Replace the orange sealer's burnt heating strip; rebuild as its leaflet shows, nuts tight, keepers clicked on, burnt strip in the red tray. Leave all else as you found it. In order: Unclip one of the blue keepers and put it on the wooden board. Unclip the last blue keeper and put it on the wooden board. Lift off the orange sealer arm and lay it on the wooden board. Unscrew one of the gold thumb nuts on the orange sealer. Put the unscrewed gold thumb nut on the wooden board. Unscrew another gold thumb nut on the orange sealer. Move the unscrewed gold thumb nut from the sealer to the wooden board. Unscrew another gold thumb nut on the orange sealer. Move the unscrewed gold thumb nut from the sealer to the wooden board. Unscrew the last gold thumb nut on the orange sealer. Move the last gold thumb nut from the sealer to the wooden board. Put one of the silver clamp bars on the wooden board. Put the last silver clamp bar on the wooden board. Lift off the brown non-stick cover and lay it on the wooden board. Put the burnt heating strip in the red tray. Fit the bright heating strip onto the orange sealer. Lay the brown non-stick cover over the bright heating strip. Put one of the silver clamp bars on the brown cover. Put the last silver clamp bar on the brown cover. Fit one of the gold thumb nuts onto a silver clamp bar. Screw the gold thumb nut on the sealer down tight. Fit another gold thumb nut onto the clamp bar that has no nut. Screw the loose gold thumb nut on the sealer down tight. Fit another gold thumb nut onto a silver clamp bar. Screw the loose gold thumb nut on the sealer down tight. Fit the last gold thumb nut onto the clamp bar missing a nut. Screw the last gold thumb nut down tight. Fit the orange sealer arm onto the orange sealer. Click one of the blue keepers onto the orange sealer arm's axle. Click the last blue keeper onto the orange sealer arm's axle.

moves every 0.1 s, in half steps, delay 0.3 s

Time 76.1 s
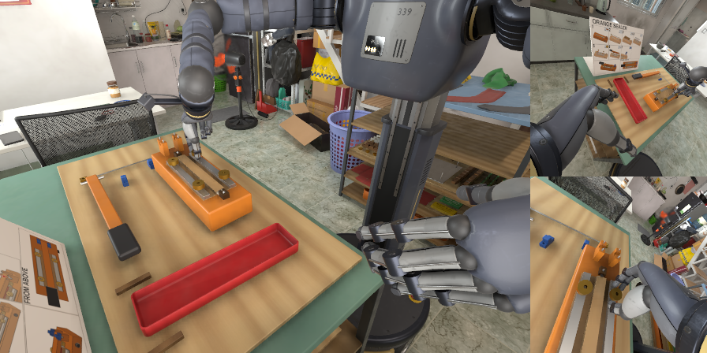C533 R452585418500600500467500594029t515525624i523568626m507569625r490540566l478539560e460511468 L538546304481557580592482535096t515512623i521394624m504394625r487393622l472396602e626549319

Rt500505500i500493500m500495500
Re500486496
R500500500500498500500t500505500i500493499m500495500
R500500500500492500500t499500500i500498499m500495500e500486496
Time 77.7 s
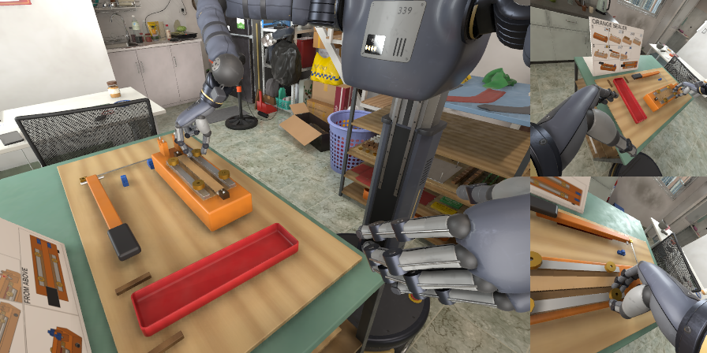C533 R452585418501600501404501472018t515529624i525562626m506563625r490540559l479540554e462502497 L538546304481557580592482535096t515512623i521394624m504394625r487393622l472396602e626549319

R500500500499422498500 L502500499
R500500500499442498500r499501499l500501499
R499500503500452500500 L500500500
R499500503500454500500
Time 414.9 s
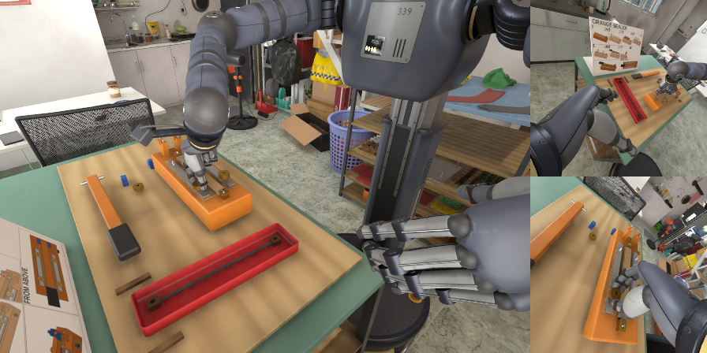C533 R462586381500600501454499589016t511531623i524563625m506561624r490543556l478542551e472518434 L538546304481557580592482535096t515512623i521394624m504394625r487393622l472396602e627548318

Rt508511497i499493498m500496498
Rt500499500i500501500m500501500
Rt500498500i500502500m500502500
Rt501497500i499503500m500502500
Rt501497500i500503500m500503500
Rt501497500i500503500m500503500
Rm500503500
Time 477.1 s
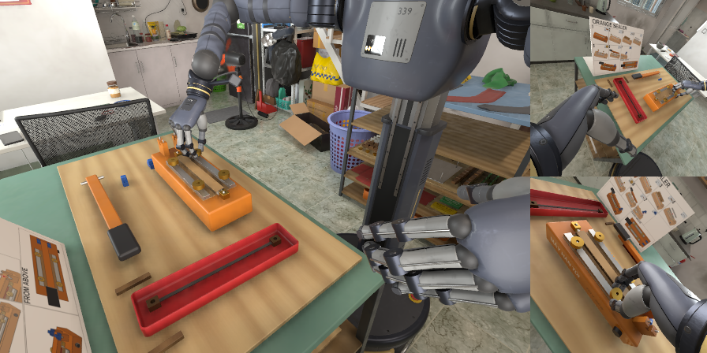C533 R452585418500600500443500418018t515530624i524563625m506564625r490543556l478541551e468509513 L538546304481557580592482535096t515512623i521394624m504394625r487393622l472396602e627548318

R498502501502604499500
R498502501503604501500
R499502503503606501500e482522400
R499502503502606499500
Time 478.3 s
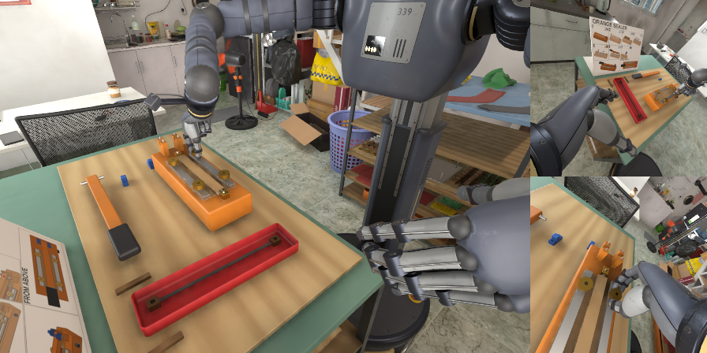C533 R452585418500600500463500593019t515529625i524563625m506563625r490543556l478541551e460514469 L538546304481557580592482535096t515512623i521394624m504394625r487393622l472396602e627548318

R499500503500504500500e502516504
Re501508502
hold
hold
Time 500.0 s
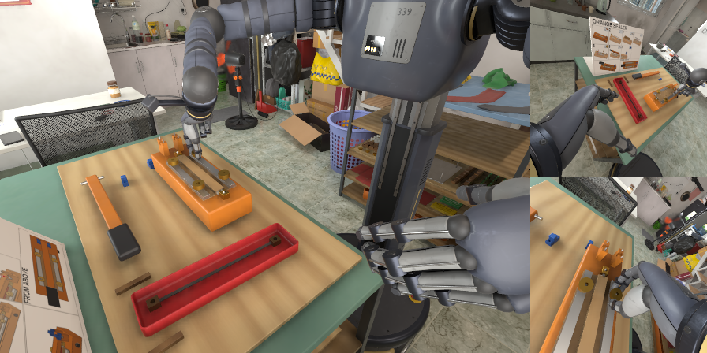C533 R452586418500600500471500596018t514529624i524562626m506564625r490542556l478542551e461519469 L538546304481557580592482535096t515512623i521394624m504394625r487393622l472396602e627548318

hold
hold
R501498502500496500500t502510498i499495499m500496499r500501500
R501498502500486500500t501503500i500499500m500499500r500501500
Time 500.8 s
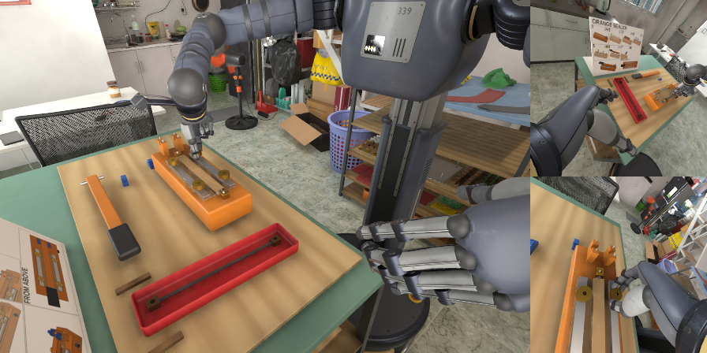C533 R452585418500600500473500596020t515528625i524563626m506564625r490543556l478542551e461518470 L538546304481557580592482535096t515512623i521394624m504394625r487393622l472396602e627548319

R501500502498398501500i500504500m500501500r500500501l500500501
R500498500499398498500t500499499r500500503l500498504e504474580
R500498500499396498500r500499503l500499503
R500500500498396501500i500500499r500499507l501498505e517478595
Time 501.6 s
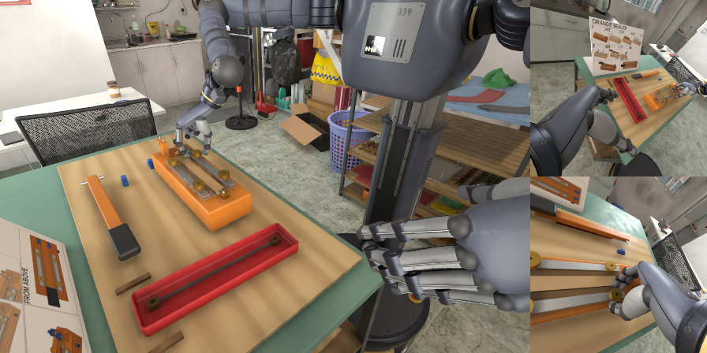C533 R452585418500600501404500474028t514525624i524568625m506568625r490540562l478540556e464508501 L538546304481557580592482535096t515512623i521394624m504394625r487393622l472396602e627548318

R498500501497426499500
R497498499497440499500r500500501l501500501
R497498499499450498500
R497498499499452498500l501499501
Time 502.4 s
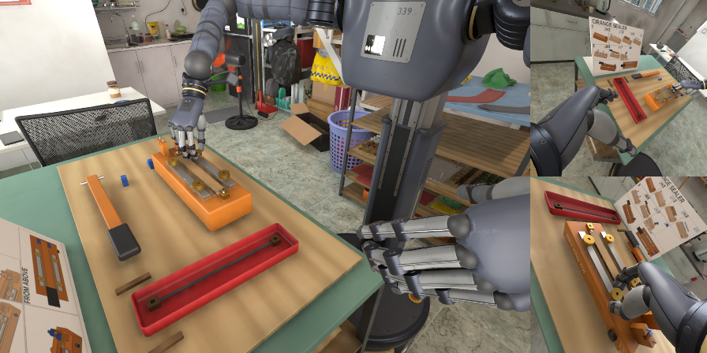C533 R452585418501600501480501402029t515525624i524568625m506569625r490540566l479539559e468502512 L538546304481557580592482535096t515512623i521394624m504394625r487393622l472396602e627548319

R500498500498444501500e494542489 Le503494501
R501502502499426498500e489542472
R500500500499408498500
R501500497500400500500
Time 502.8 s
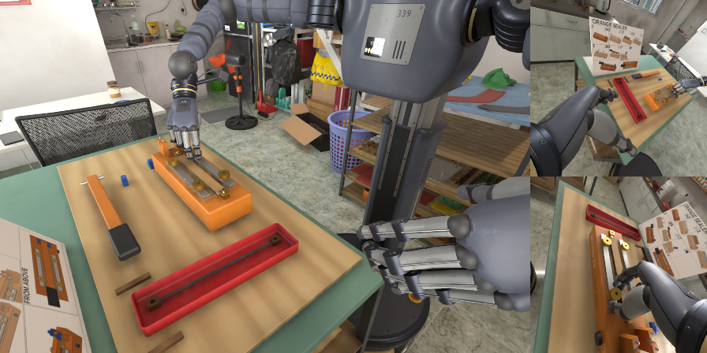C533 R452585418500600501518501402029t515525624i524568625m506569625r490540566l479539560e467510511 L538546304481557580592482535096t515512623i521394624m504394625r487393622l472396602e627549318

R501500497500398500500
R502500499500396500500e479508407
R500500500500400500500
R498500501501424502500
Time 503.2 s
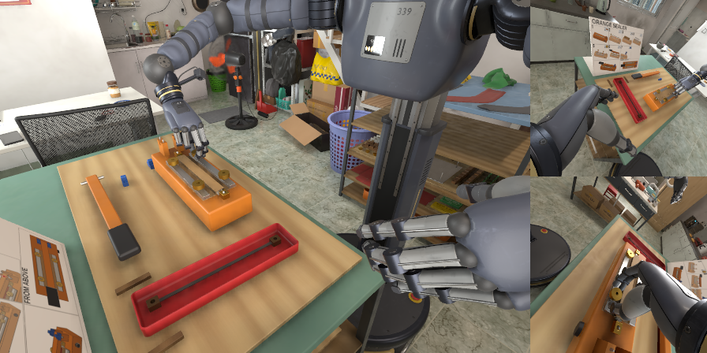C533 R452585418500600500577500436029t515525624i524568625m506569625r490540566l479539560e463516496 L538546304481557580592482535096t515512623i521394624m504394625r487393622l472396602e627548318

R498502501501452502500
R498500501503476501500
hold
hold
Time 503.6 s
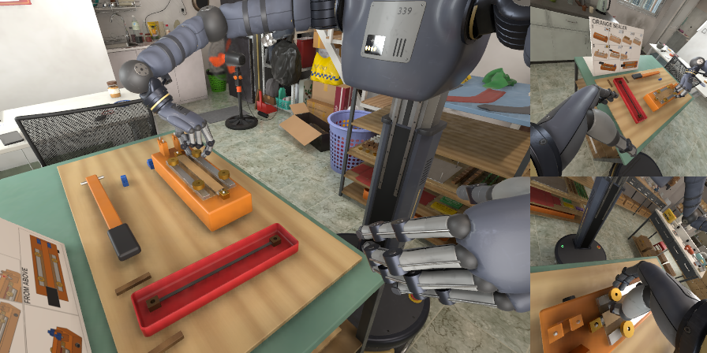C533 R452585418501600499600499495029t515525624i524568625m506569625r490540566l479539560e460517482 L538546304481557580592482535096t515512623i521394624m504394625r487393622l472396602e627548318

hold
Rt500504500i500497500m500496500
Rt500505500i500496500
R502500499500502500500i500496500m500495500
R502500499500508500500t500504500i500496500m500495500
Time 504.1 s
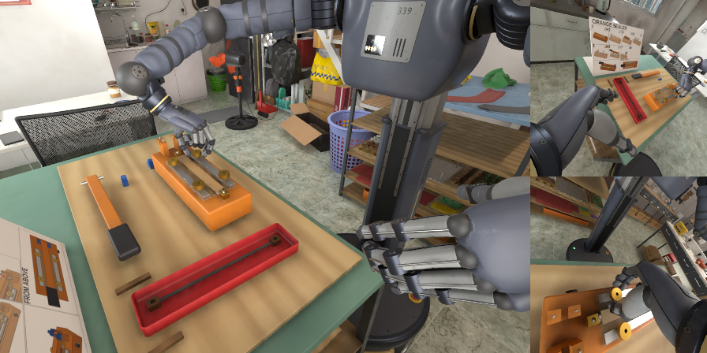C533 R452585418501600500600499501028t515525624i524568625m506569625r490540566l479539560e460517480 L538546304481557580592482535096t515512623i521394624m504394625r487393622l472396602e627548318

R500500500500520500500t500499500i500501500m500495500e502492520
R501500502500538500500t500502500i499500500m500499500
R499500503501566502500t501508498i499497499m500499499r500500499l500500499
R499500503501592502500t502513497i499494499m500497498r500500497l500500497e513496584
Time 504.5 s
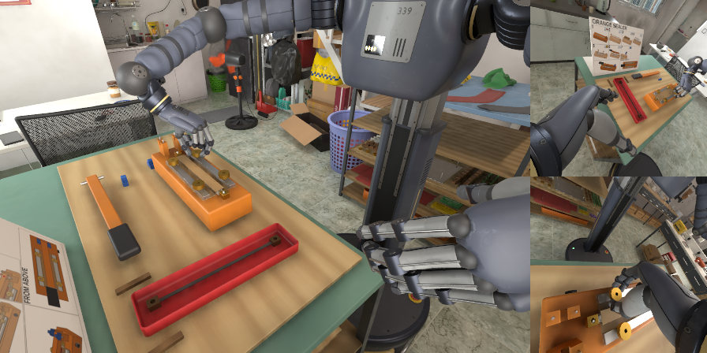C533 R452585418501600500600499497021t515528625i524564625m506563625r490540566l479539560e460516482 L538546304481557580592482535096t515512623i521394624m504394625r487393622l472396602e627548318

R499500503498606501500t502513496m500495497
R502500504498606501500t503513497i499493499m500494498r500500497l501500497e524486591
R504500503500598500500i499493498r500500497
R501500502500590500500m500493498r500500497l501501498e522476561
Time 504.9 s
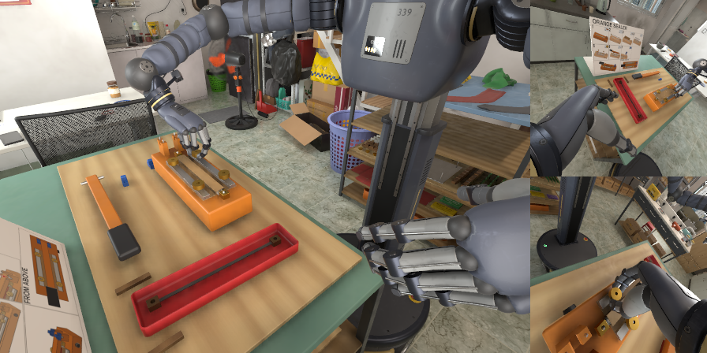C533 R452586418500600501583501444019t514530624i524564625m506563625r490540564l479539558e463515498 L538546304481557580592482535096t515512623i521394624m504394625r487393622l472396602e627548318

R501500502498580501500r500500497l500500498
R503500501498568501500
R503500501498562501500t503513496m499495498r500501497l500500498
R503500501500558500500
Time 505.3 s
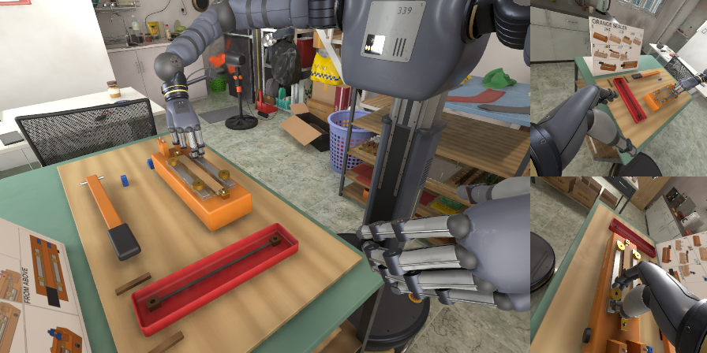C533 R452586418500600501525501403018t514530624i524563625m507562625r490540561l479540555e468511512 L538546304481557580592482535096t515512623i521394624m504394625r487393622l472396602e627548318

R504500500500558500500
R504500500500560500500r499501499l500501499e508522511
R503500501500562500500e506536506
R502500499501568502500e501546493
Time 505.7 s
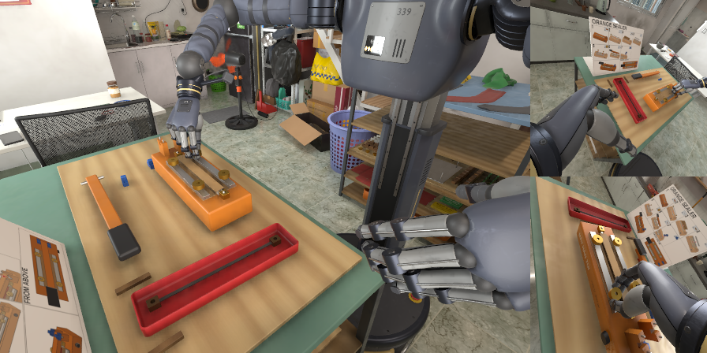C533 R452586418500600501479501402018t514530624i524564625m506562625r491541558l479540553e469509515 L538546304481557580592482535096t515512623i521394624m504394625r487393622l472396602e627548318

R502500499501584502500t505512497m500494498r500501499l500501499
R502500499500598500500
R501500497501604502500
R501498497501594502500
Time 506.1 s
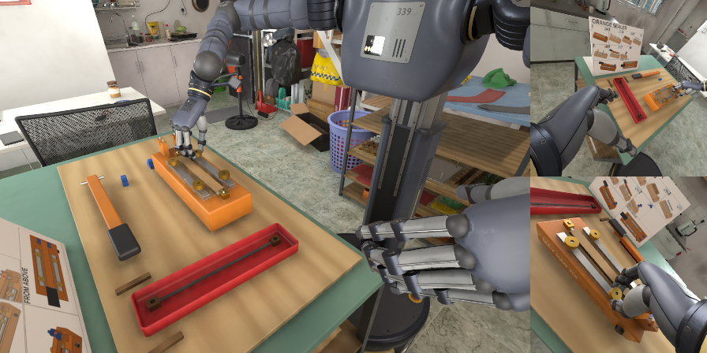C533 R452586418501600501434501425018t513530624i524564625m506563625r490542557l478541552e470518514 L538546304481557580592482535096t515512623i521394624m504394625r487393622l472396602e627548318

R501498497501554502500
hold
R501498497501504502500
hold
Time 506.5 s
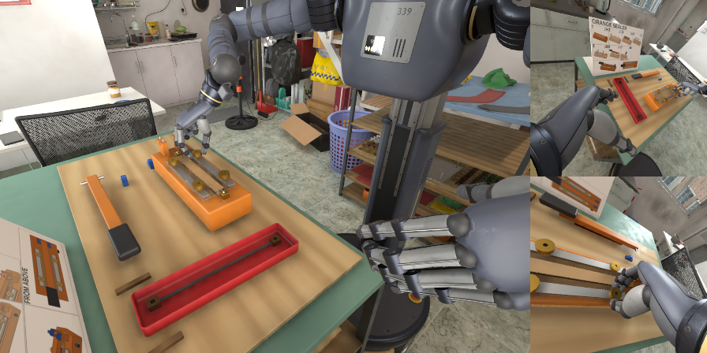C533 R452586418501600500401501485018t514530624i524564625m506562625r490542556l478541551e465524501 L538546304481557580592482535096t515512623i521394624m504394625r487393622l472396602e627548318

hold
R499498498500510500500t505516496i499492498m500493497r500501500
R499498498500524500500t505523492i498488496m500490495
R501500497500542500500t505524492m500489495
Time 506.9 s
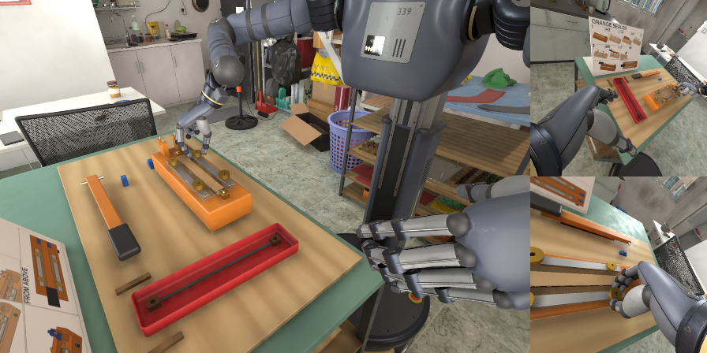C533 R452586418500600500401500488018t514530624i524563625m506562625r490542556l478541551e465525500 L538546304481557580592482535096t515512623i521394624m504394625r487393622l472396602e627548318

R500498496500558500500t506525491i498487495
R498498496501562502500i498487496e493518440
R499498498501560502500
R501498497500560500500e493498445
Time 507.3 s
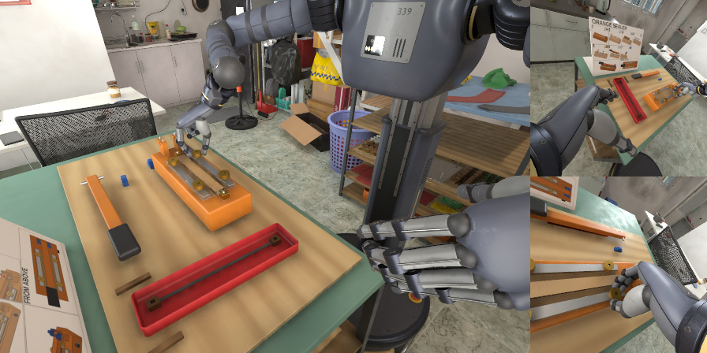C533 R452586418501600500401501512017t513530624i524563625m507562625r490543556l478541551e464528493 L538546304481557580592482535096t515512623i521394624m504394625r487393622l472396602e627548318

R499500498502560499500e488476445
R499498498502558499500t511524492m498487495e490472448
R499498498500552500500e493476458
R500498500501532502500t513525491
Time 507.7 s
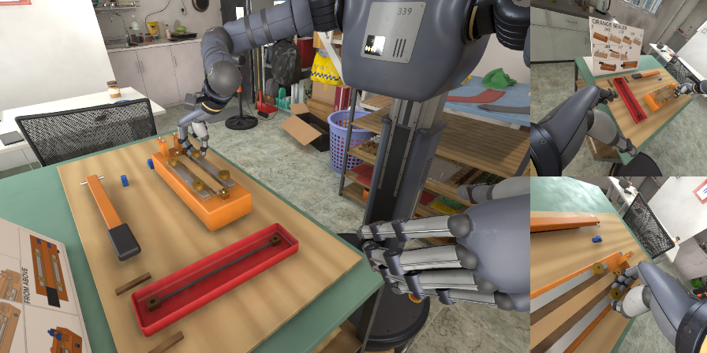C533 R452586418500600500416501555017t510531624i524562625m507563625r490543556l478541551e462527482 L538546304481557580592482535096t515512623i521394624m504394625r487393622l472396602e627548318

hold
Rt515524491m501489495
hold
Rt512519495i497490497m500492497
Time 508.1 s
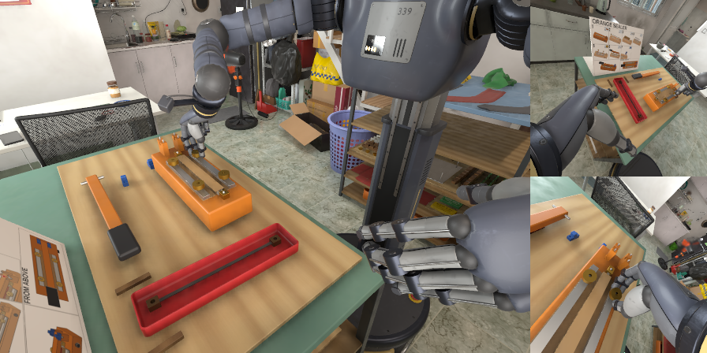C533 R453586418500600500436500577015t509531624i525562625m505561625r490543556l478541551e461524476 L538546304481557580592482535096t515512623i521394624m504394625r487393622l472396602e627548318

Rt504506499i499497499m499497499
Rt499499500i500501500m499501500
Rt500498500i500502500m500502500
Rt501497500i500503500m500503500
Rt501497500i500504500m500504500
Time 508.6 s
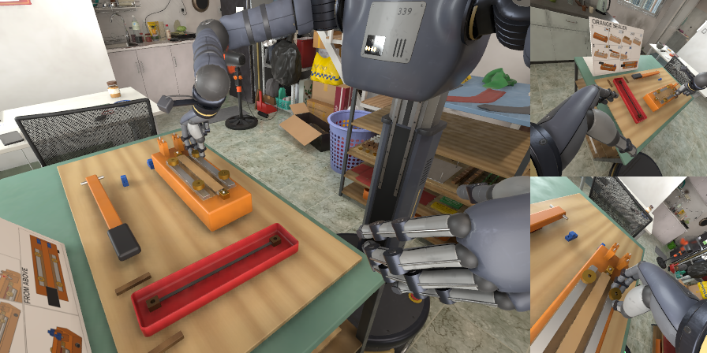C533 R452586418500600500436500577017t508530624i525563625m505562625r490543556l478541551e461524476 L538546304481557580592482535096t515512623i521394624m504394625r487393622l472396602e627548318

Rt504495500i499505500m500506500r500498503l500500503
Rt505497500m501504500r500499503l500499503
Rr500498506l501498506
Rt503500500r500500504
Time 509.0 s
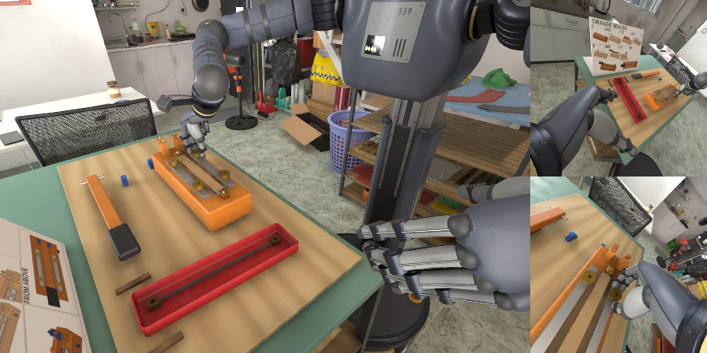C533 R452585418500600500436500577026t509526624i525567625m505567625r490543557l478541552e461524476 L538546304481557580592482535096t515512623i521394624m504394625r487393622l472396602e627548318

Rr500500504l500500503
Rr500500502l500500502
Rr500500502l500500502
hold
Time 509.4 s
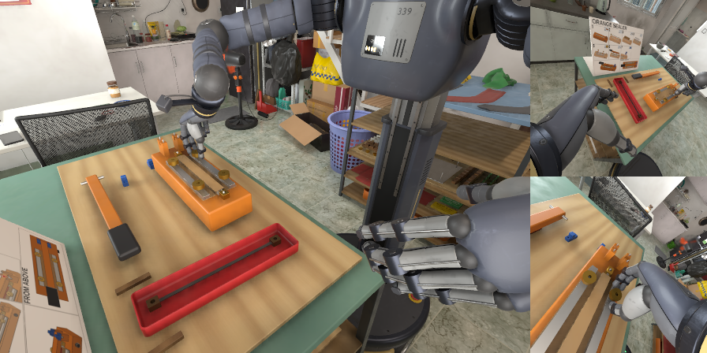C533 R452585418500600500436500577030t514524624i524569625m506569625r490541563l478540558e461524476 L538546304481557580592482535096t515512623i521394624m504394625r487393622l472396602e627548318

R500500500r500499501
Rt501496500i499504500m500505500r500499501
R500494500t501494500i499506500m500506500e498492501
R499486498m500505500e496480497
R491472491500492500500e494464497
R482464480499480498500e493452495
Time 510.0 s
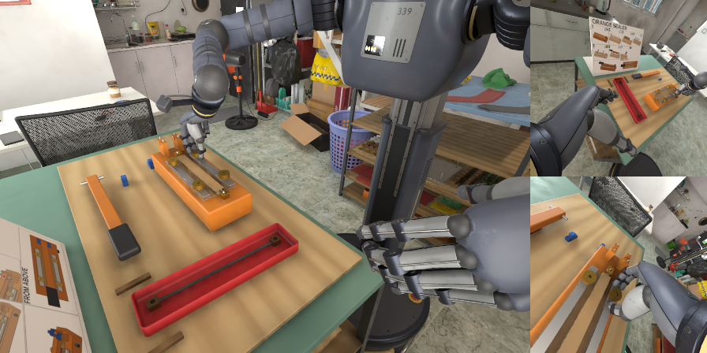C533 R452585418500600500436500577037t515521624i524573625m506573626r490540566l478539559e461524476 L538546304481557580592482535096t515512623i521394624m504394625r487393622l472396602e627548318

R462474459500458500500e494452489
R443492437500438500500e498468483
R435500426500430500500e499480489
R433500427500428500500e500496496
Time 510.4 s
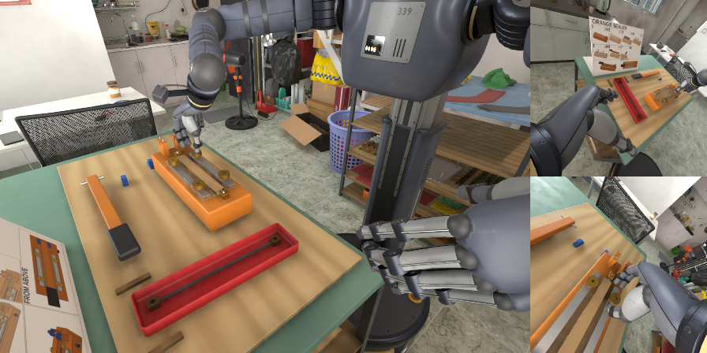C533 R448579413500600500424500565042t515518624i523575625m506575626r490540566l478539559e460515474 L538546304481557580592482535096t515512623i521394624m504394625r487393622l472396602e627548318

R433500427498426501500e500502500
R433500427498426501500e501500497
R433500427498426501500e501496488
R435504426498426501500
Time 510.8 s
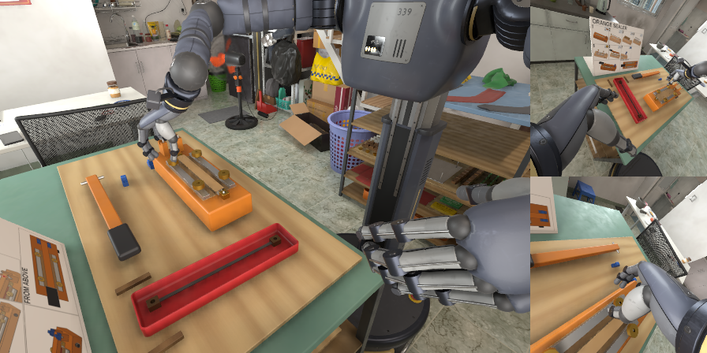C533 R433579397501600501401501516042t515518624i523575625m506575626r490540566l478539559e460512472 L538546304481557580592482535096t515512623i521394624m504394625r487393622l472396602e627548318

R437518430498430501500
R442534436496436500500
R455546454496452500500
R469548469496470502500
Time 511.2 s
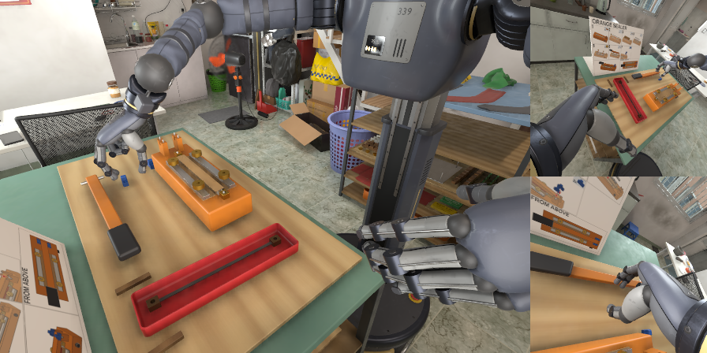C533 R419580381501600501408501461042t515518624i523575625m506575626r490540566l478539559e460513466 L538546304481557580592482535096t515512623i521394624m504394625r487393622l472396602e627548318

R484536484498484501500
R493520492498492501500
R498508496
hold
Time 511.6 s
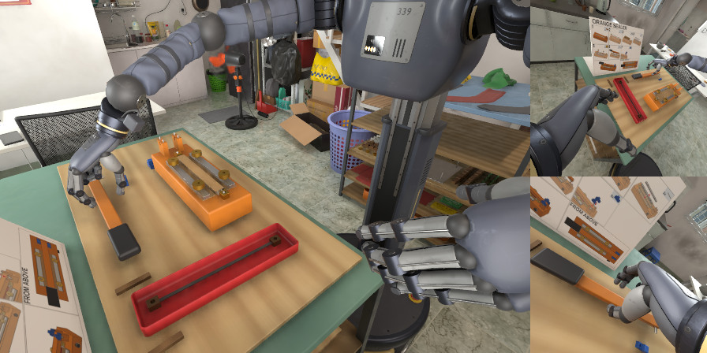C533 R411589373501600501421501438042t515518624i523575625m506575626r490540566l478539559e462520459 L538546304481557580592482535096t515512623i521394624m504394625r487393622l472396602e627548318

hold
hold
hold
hold
hold
